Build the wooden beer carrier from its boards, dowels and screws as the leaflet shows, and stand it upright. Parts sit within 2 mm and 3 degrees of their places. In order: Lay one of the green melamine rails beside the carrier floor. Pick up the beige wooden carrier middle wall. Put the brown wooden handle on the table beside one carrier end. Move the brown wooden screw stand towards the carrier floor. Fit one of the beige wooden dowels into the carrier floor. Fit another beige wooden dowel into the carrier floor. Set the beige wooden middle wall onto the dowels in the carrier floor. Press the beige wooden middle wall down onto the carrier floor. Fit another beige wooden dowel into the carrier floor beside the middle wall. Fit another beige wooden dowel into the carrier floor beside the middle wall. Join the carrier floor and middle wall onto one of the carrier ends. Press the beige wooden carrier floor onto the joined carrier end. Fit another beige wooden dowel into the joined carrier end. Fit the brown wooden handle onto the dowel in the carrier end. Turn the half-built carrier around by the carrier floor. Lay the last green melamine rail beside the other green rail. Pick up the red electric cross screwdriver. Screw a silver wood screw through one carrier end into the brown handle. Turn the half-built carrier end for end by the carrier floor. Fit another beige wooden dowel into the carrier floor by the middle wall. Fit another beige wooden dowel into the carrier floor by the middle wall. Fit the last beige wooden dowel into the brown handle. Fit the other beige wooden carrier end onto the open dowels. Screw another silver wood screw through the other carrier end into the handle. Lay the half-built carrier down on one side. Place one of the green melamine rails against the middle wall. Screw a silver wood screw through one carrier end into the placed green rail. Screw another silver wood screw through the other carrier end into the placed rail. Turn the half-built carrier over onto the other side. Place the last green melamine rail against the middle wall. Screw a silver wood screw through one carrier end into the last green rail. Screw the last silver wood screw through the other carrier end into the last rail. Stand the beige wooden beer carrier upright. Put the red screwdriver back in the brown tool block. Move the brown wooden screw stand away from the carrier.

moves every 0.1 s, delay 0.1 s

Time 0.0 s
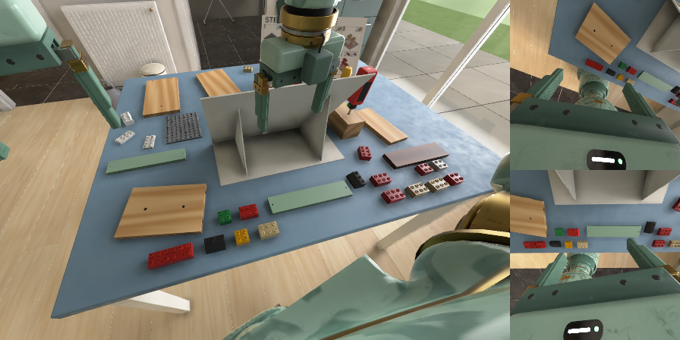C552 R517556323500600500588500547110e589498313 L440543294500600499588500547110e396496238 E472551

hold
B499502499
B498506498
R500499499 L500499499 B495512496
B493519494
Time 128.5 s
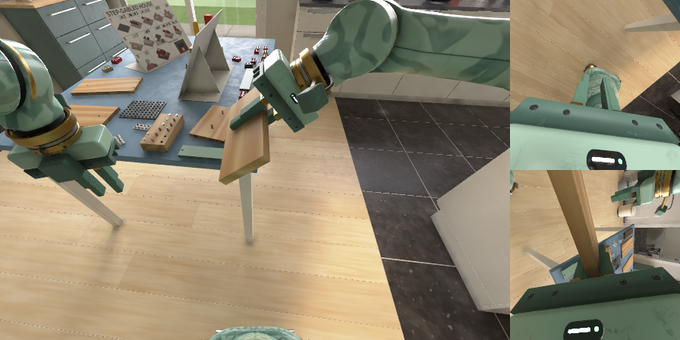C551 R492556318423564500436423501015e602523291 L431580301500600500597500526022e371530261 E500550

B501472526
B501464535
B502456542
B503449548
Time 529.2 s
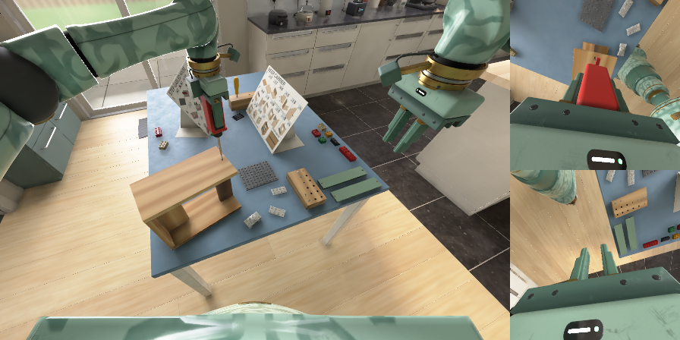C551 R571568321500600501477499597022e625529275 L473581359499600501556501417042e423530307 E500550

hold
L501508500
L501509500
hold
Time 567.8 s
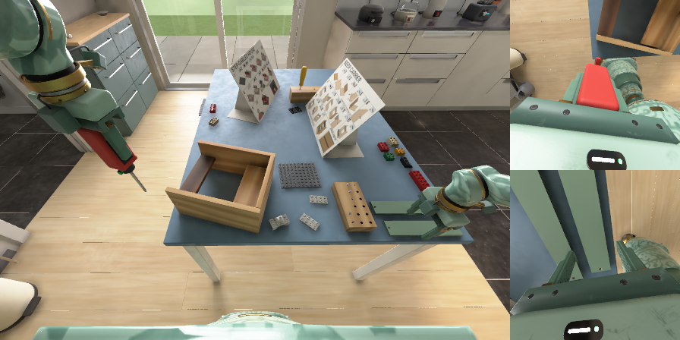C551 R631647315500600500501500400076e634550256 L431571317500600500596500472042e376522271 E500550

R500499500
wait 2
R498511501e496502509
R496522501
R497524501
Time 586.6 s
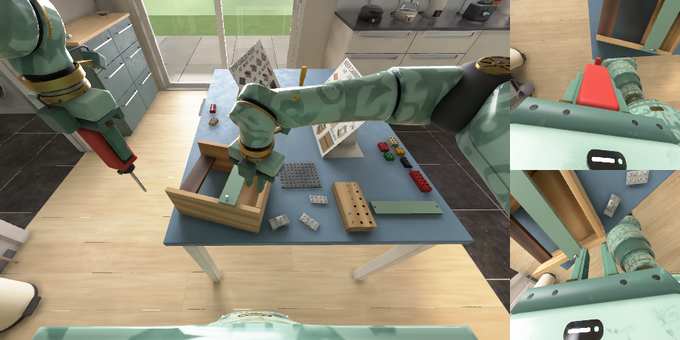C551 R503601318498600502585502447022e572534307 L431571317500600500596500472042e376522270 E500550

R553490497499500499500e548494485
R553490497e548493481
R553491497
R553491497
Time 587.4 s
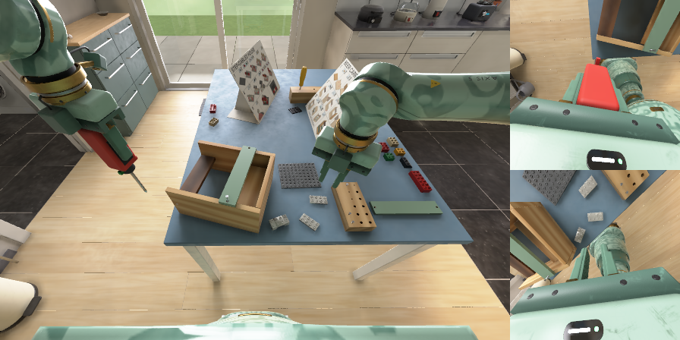C551 R550593316499600501585501447022e615528285 L431571317500600500596500472042e376523271 E500550

R550491498
R545492497
R536493498
R524496499499500499500
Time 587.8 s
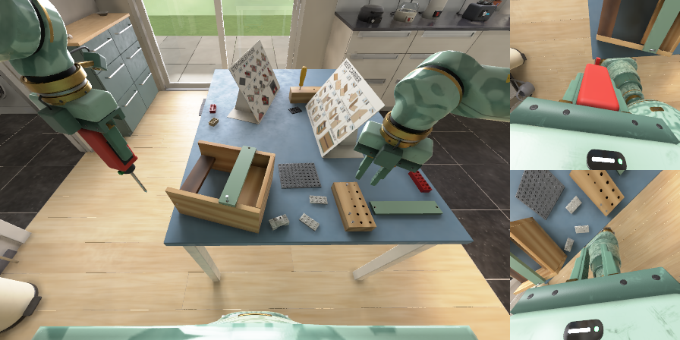C551 R566589316499600501585501447022e624528274 L431571317500600500596500472042e375523271 E500550

R511498499
hold
hold
hold
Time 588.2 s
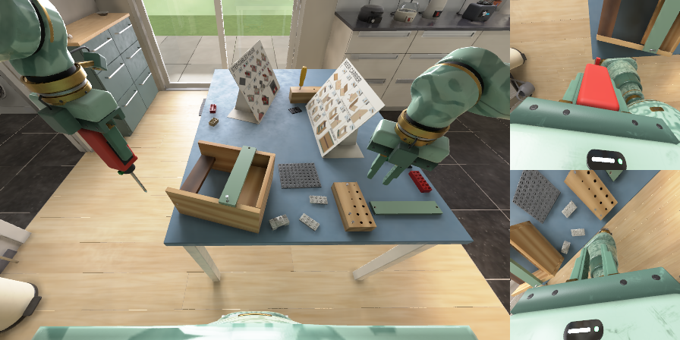C551 R571589316500600500585500447022e627528270 L431571317500600500596500472042e376523271 E500550

B502500500
B506500500
B512501501
B517502501
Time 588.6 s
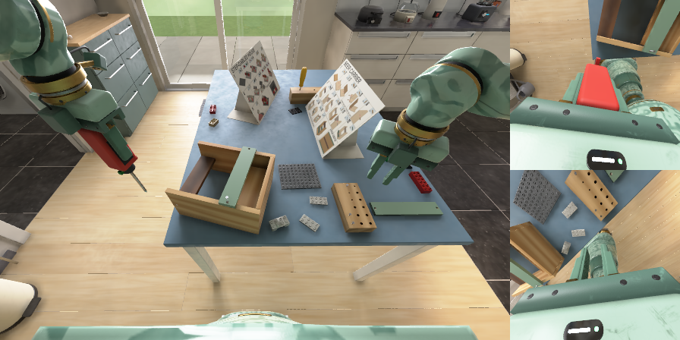C551 R571589316500600500585500447022e627528270 L431571317500600500596500472042e376523271 E500550

B521502502
B524502502
B524502502
B522502501
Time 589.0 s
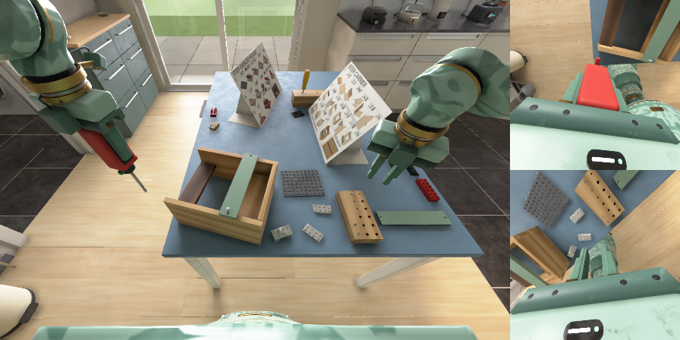C551 R571589316500600500585500447022e627528269 L431571317500600500596500472042e376523269 E500550

B519502501
R500499499 B514501501
B508501501
hold
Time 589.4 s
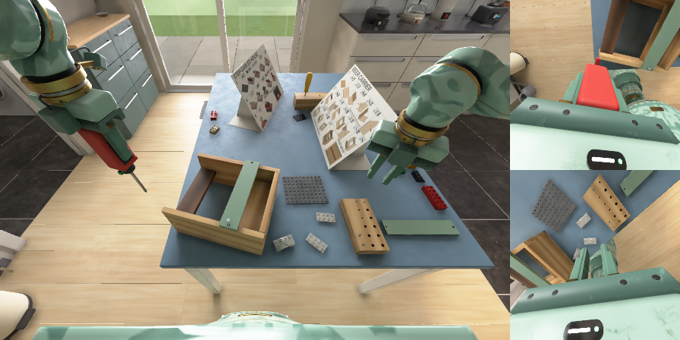C551 R571589316500600500585500447022e627528270 L431572317500600500596500472042e376523270 E500550

hold
hold
hold
R501502501500501500500
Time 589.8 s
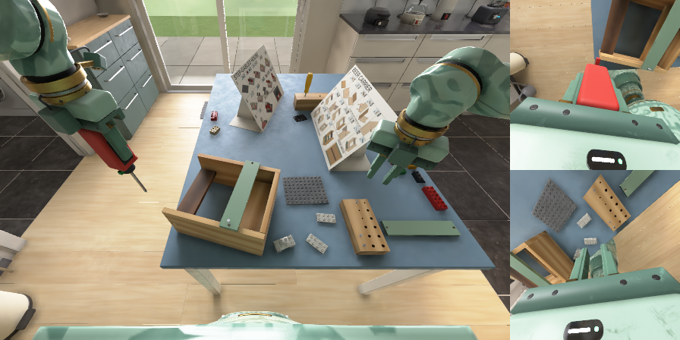C551 R571589316500600500585500447022e627528270 L431571317500600500596500472042e376523271 E500550

R505511504500505500500
R511522509500509500500
R517534515501514500500
R520541519501518500500
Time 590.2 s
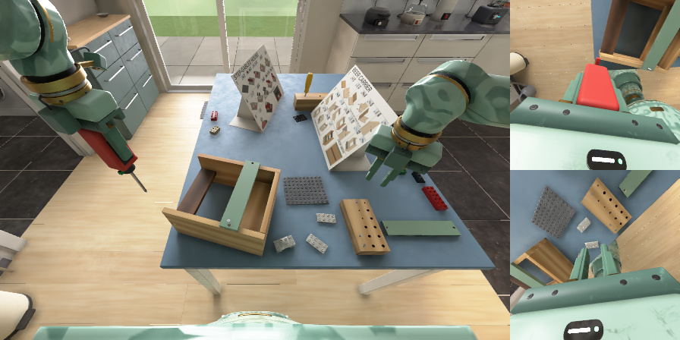C551 R574595319500600500580500439022e627530271 L431571317500600500596500472042e376523271 E500550

R521545520501519500500
R521546521501519500500
R521546520501519501500
R521545520501519501500
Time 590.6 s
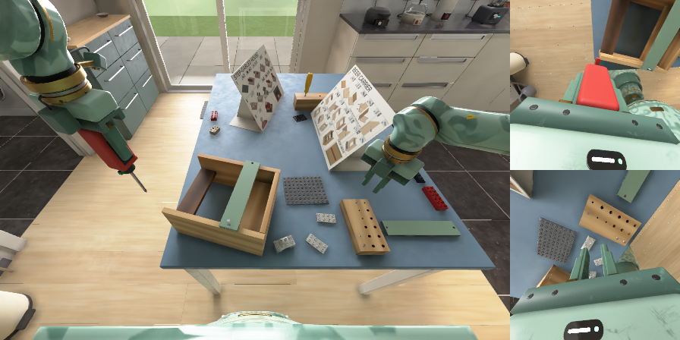C551 R584617328500600500557500418022e626540273 L431571317500600500596500472042e376523271 E500550

R519546518501517500500
R516546515501515500500
R509540509501509500500
R503530504
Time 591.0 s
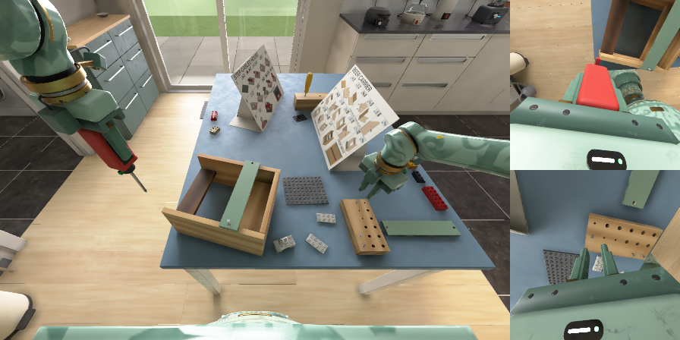C551 R590634334499600499539500408022e623547276 L431571317500600500596500472042e376523271 E500550

R500517501
hold
hold
hold
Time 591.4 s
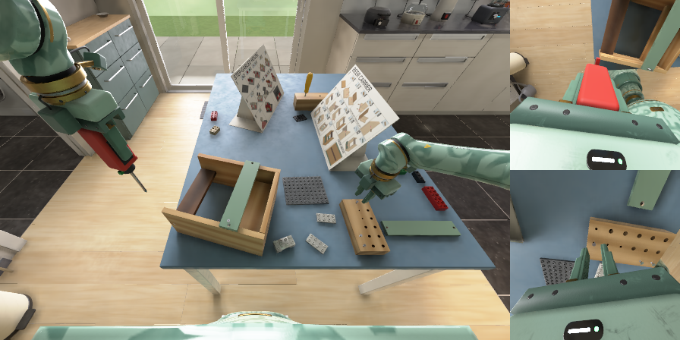C551 R590640335499600500538500408022e621552278 L431571317500600500596500472042e376523271 E500550

R500509501
R499518501
R499521501
R500516500
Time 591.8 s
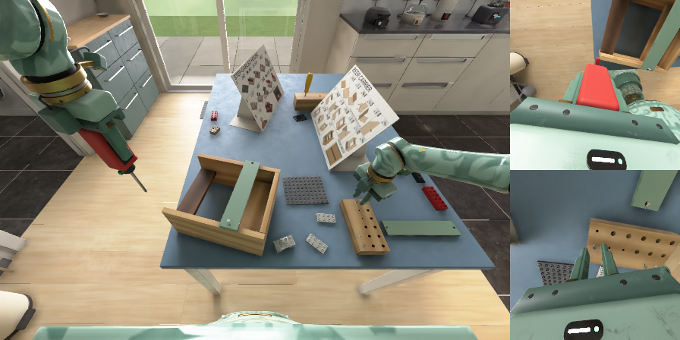C551 R590647335499600500538500408022e619555279 L431571317500600500596500472042e376523271 E500550

R501509500
R500503499
hold
hold
R500499500500500500478
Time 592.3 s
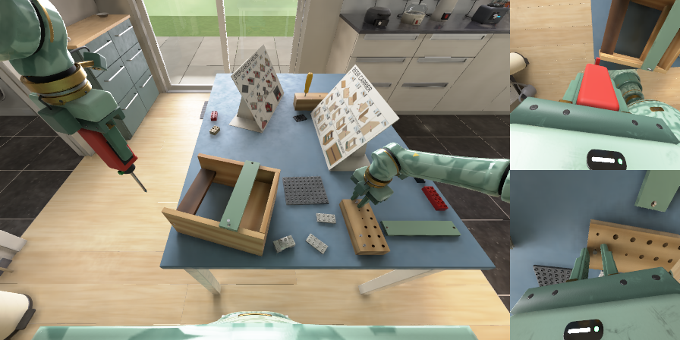C551 R590649335499600500538501408022e618556280 L431571317500600500596500472042e376523271 E500550

hold
hold
hold
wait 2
R500487499
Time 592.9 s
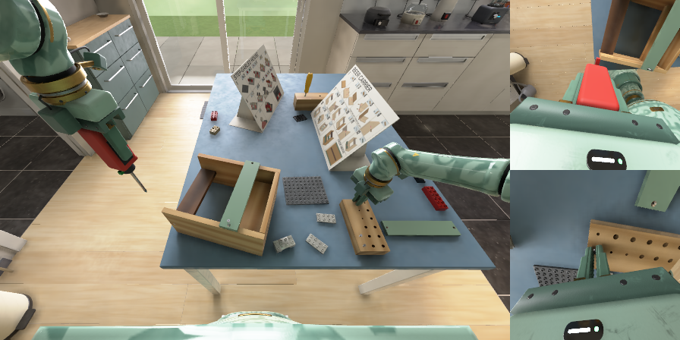C551 R590649336499600500538501408006e618556280 L431571317500600500596500472042e376523271 E500550

R499474500
R495465501500501500500
R487463502500502500500
R471468506500505500500
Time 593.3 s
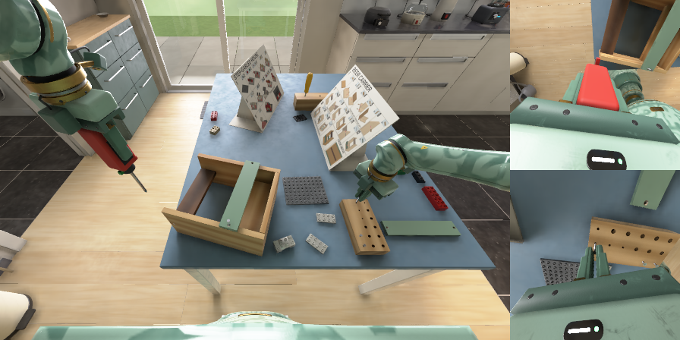C551 R588638336499600501538501407006e621550279 L431571317500600500596500472042e376523271 E500550

R456475509499508500500
R448479511499509500500e476492526
R448481511500510500500
R448481511500510500500
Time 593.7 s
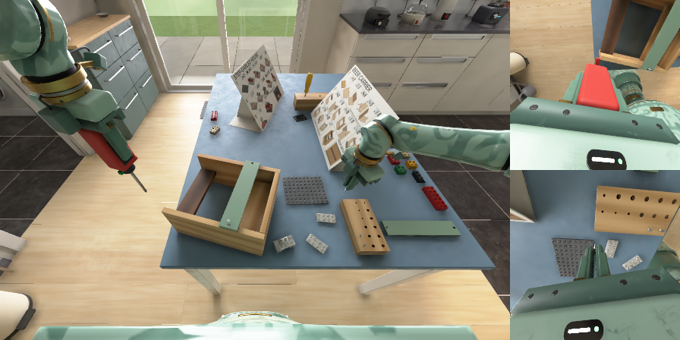C551 R573628339499600500529500404006e615547286 L431571317500600500596500472042e376523271 E500550

R448480511500509500500
R448480511500509500500
R448481511501510500500
R448481511501510501500
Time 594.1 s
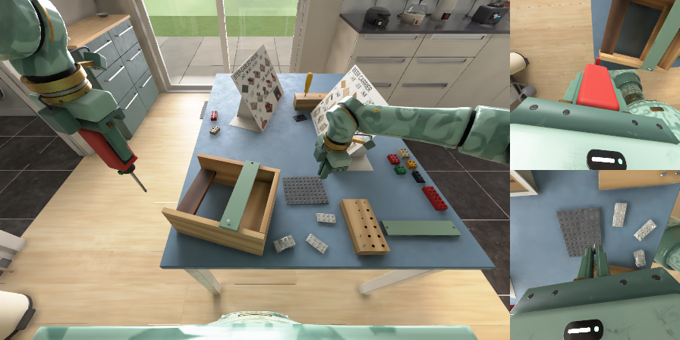C551 R551620344500600500515500401006e602545296 L431571317500600500596500472042e376523271 E500550

R448481511501509501500
R448480511500509500500
R448480511500509500500
R448480510501510500500
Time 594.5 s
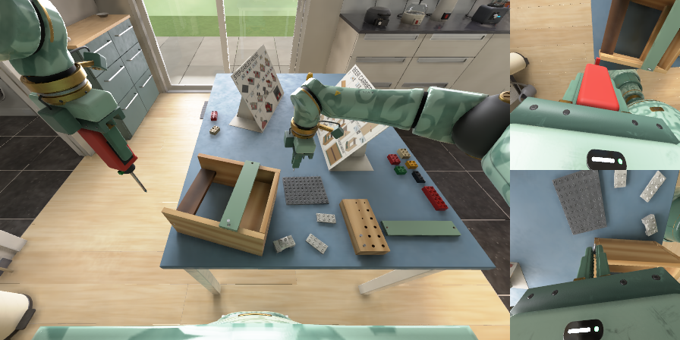C551 R529612349499600500501500400006e584543304 L431571317500600500596500472042e376523271 E500550

R449481510501510500500
R449484511501509500500
R453490510501508500500
R468505506501506500500
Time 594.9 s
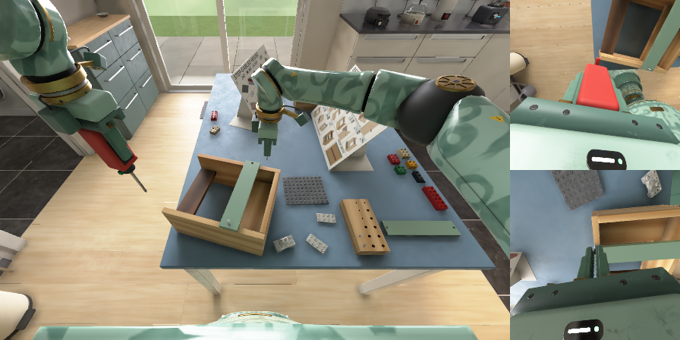C551 R504604354500600499485499401006e556540307 L431571317500600500596500472042e376523271 E500550

R486518502
R498517501
hold
hold
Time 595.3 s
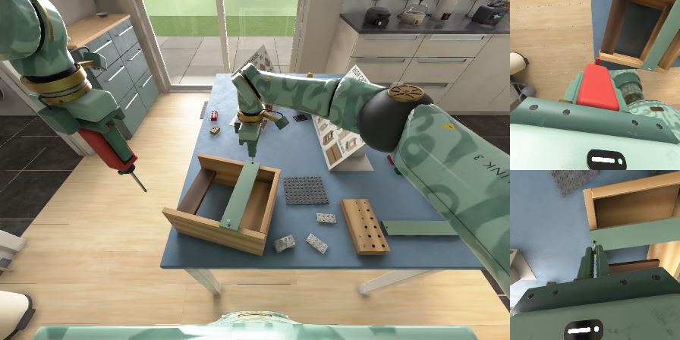C551 R498609355500600500481500402006e551543307 L431571317500600500596500472042e376523271 E500550

R500499499
R500500499
R500503499
R499505499501500501500
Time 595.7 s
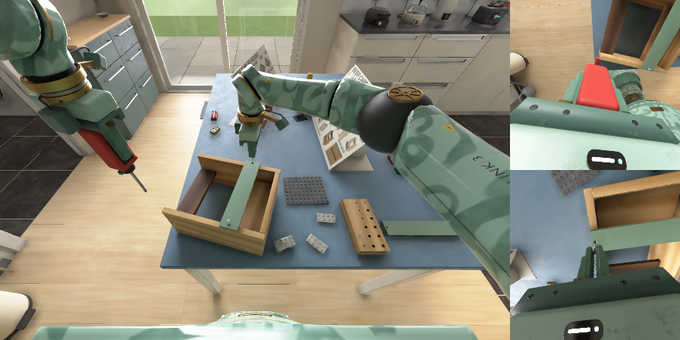C551 R498610355500600500481500402006e551544307 L431571317500600500596500472042e376523271 E500550

R499506499
R500505499
R500505499
R500504499
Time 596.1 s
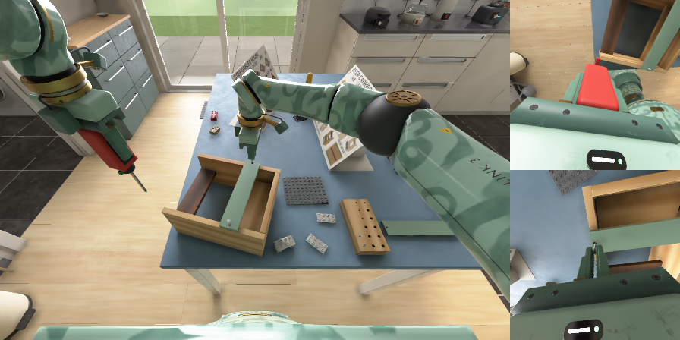C551 R498612355499600501481501402006e552545307 L431571317500600500596500472042e376523271 E500550

R500503499
hold
hold
hold
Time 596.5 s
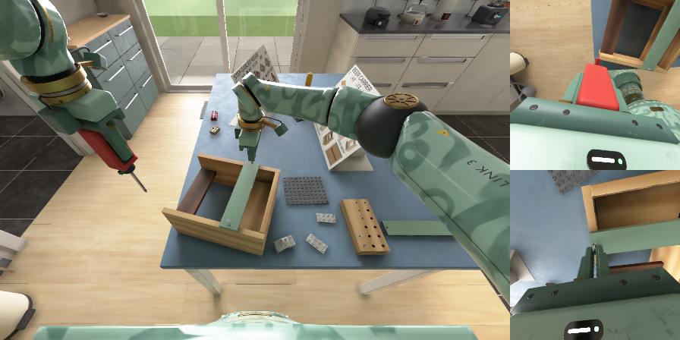C551 R498613355499600501481501402006e552546307 L431571317500600500596500472042e376523271 E500550

hold
R501501500
R501503500
R500504499
R500504499
hold
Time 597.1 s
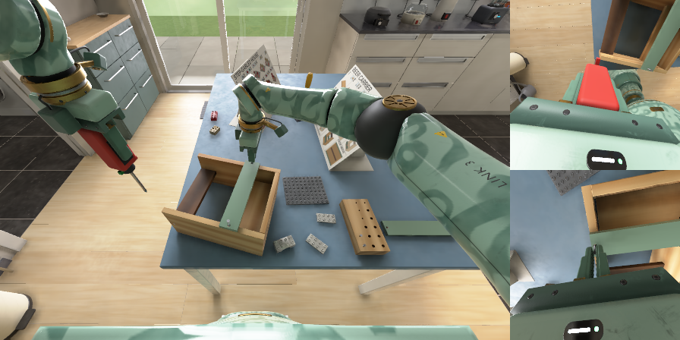C551 R498615355499600501481501402006e551547307 L431571317500600500596500472042e376523271 E500550

hold
hold
R500502500500500499516
hold
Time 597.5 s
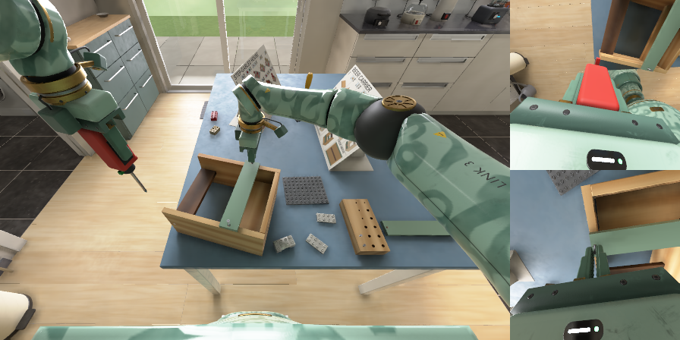C551 R498615355499600501481501402022e551547307 L431571317500600500596500472042e376523271 E500550

R500500499500500500500
R501499499
R501492499 L507498497500502500500
R502481499 L517497494500506500500
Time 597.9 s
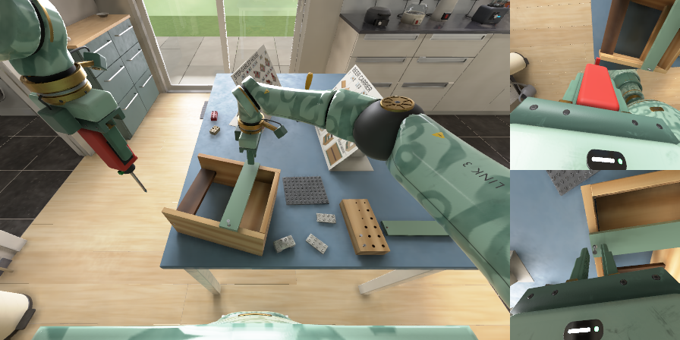C551 R498614355500600501481501402022e551546307 L431571316500600500596500471042e376522271 E500550

R510473495 L529496491500511500500
R525471487 L539495488500514500500
R538476480 L545495486500516500500
R545483476 L547495485500517500500
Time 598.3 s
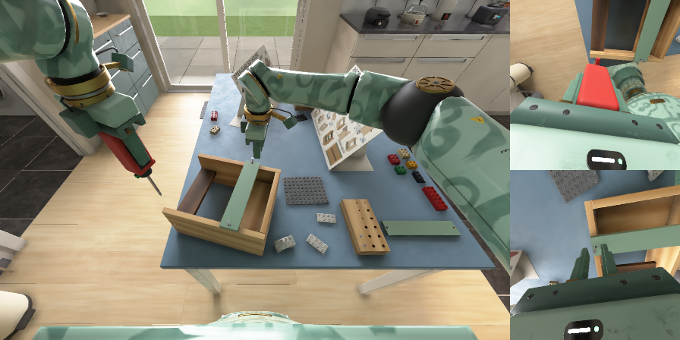C551 R507604350499600502481502402022e566539307 L446570312500600500588500453042e383519279 E500550

R548488475e556492492 L547495484500517500500
R549488474e556493487 L546495485500517500500
R549488473498501500500e552494484 L547495485500518499500
R549489474 L547495485500518499500
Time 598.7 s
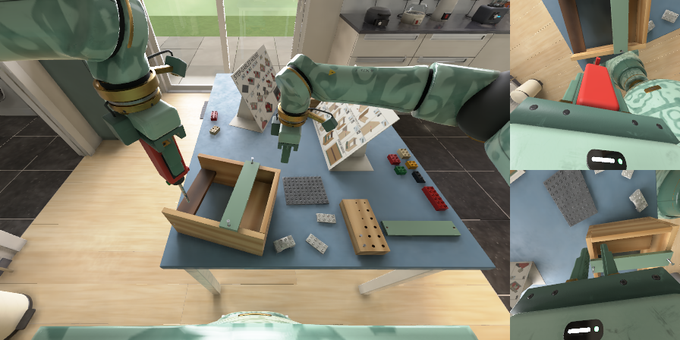C551 R526599340499600502481501402022e589535302 L466569306499600500574501432042e396515289 E500550

R549489474 L545499485500516500500
R548489474 L540507487500515500500
R548489474 L529515491500511499500
R548489474 L513520496
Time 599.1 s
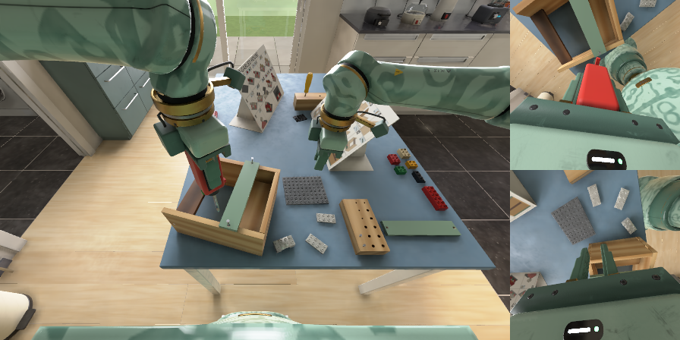C551 R546594330499600501481501402022e608532291 L482571301499600500558501418042e410515298 E500550

R548488474 L502518499
R546489474498500499500 L499509499500500500500
R542490477
R534492481
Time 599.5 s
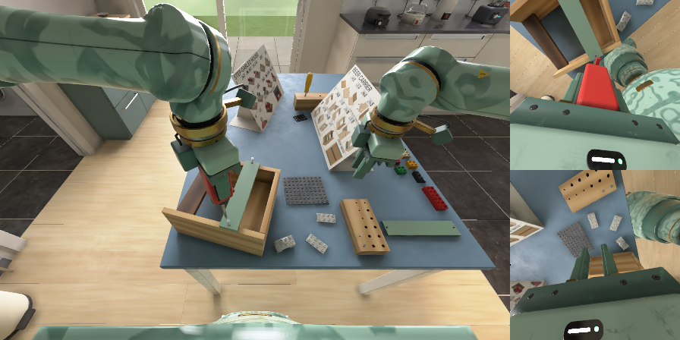C551 R566589320499600501481500402022e624531275 L483576301500600500557500418042e411518299 E500550

R522496488
R510498494
hold
hold
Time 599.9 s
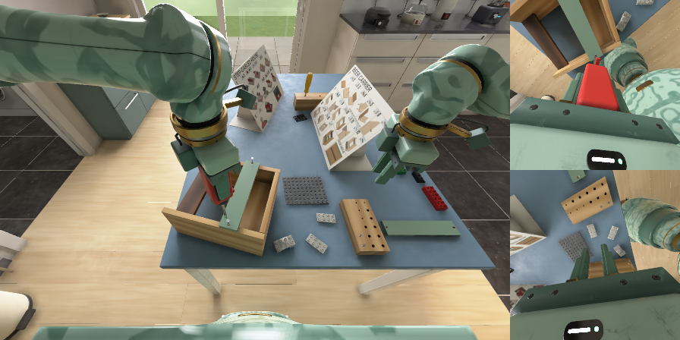C551 R572588317500600500481500402022e627531270 L483576301500600500557500418042e411518299 E500550

hold
L502504500
L503509500
L502508499
L500504499
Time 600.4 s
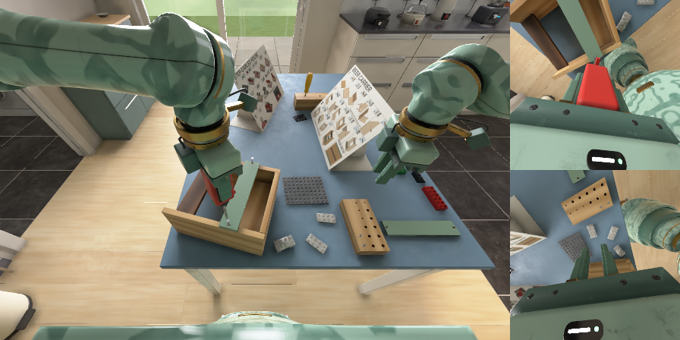C551 R572588317500600500481500402022e627531270 L484579301500600500557500418042e412520300 E500550

L499503499
L499503499
L500504499
L500506499e500507503
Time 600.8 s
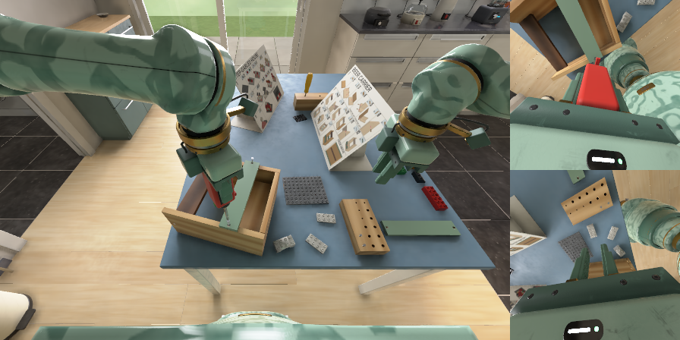C551 R572588317500600500481500402022e627531270 L484580301500600501557501418042e412520300 E500550

L499506498e500510502
L499505498e499506501
hold
hold
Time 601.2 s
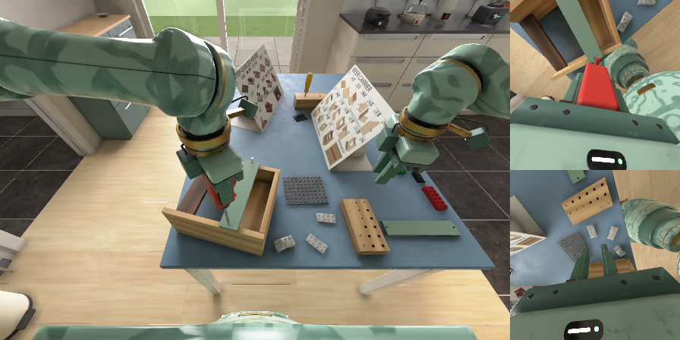C551 R571588317500600500481500402022e627531270 L484580301500600501557501418042e412522300 E500550

L500506500
hold
L499506500
L499506500
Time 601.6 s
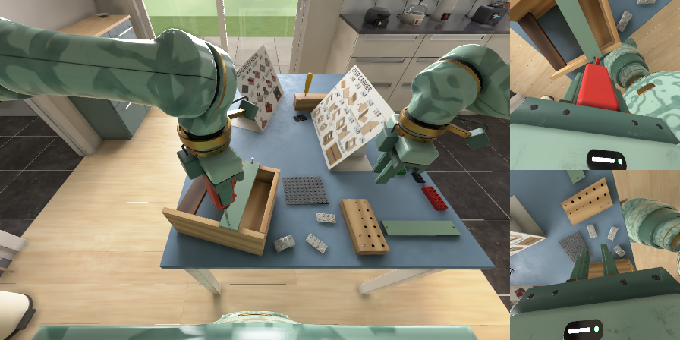C551 R571588317500600500481500402022e627531270 L484581300500600500557500418042e412522301 E500550

hold
L500506500
L500506500
hold
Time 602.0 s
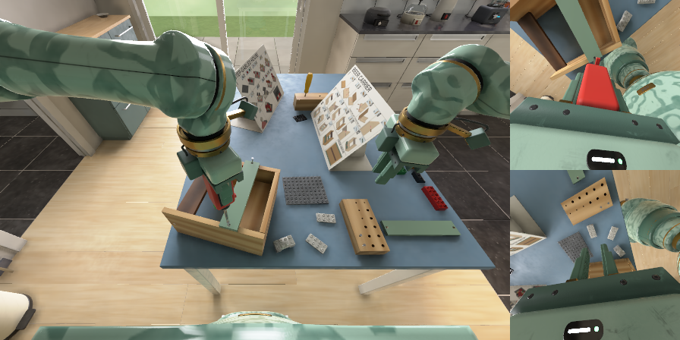C551 R571588317500600500481500402022e627531270 L484581300500600500557500418042e412522301 E500550

hold
hold
hold
L499505500
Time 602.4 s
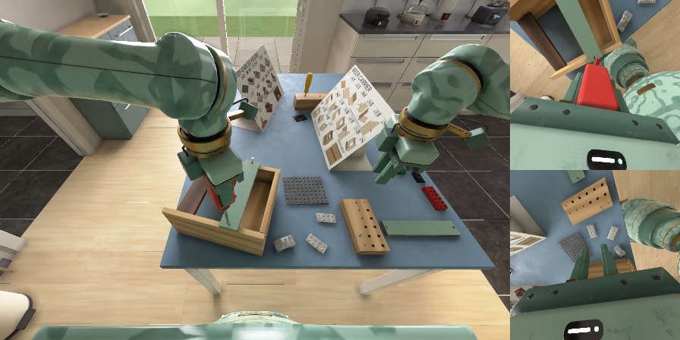C551 R571588317500600500481500402022e627531270 L484581300500600500557500418042e412522301 E500550

L499506500
hold
L500506501
L500506501
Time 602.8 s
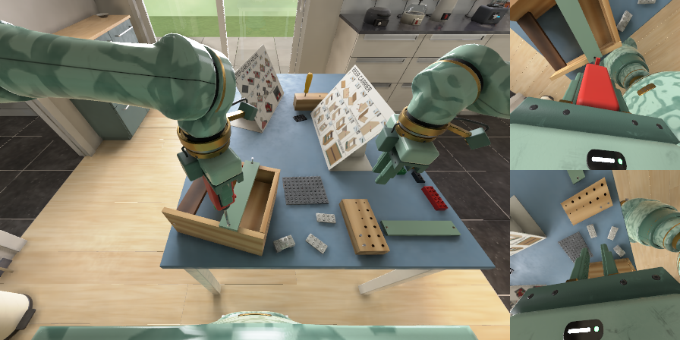C551 R571588317500600500481500402022e627531271 L484582300500600500557500418042e412522301 E500550

hold
L499507500
hold
hold
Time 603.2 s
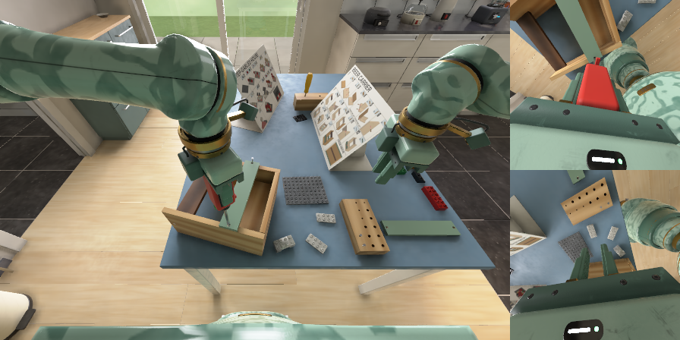C551 R571588317500600500481500402022e627531271 L484582300500600500558500418042e412523301 E500550

hold
hold
L500508500
L500509500
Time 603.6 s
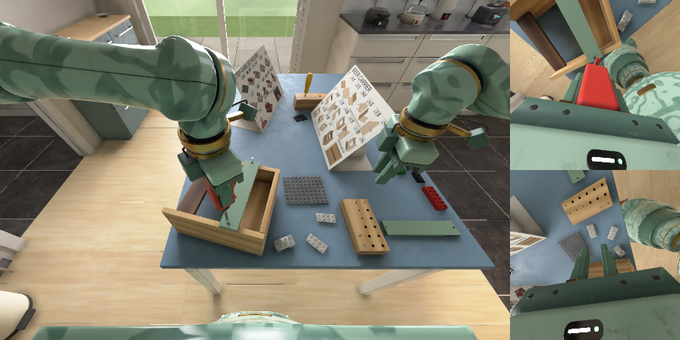C551 R571588317500600500481500402022e627531271 L484582300500600500558500418042e412523301 E500550

L500510500
L499510501
L499511501
L499511501
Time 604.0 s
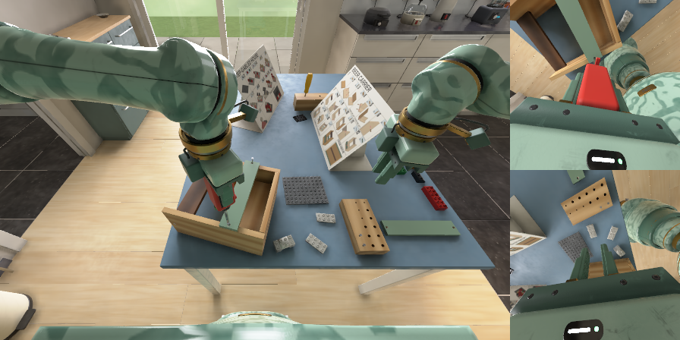C551 R571588317500600500481500402022e627531271 L484582300500600500558501418042e412523301 E500550

L499512500
hold
L499512501
hold
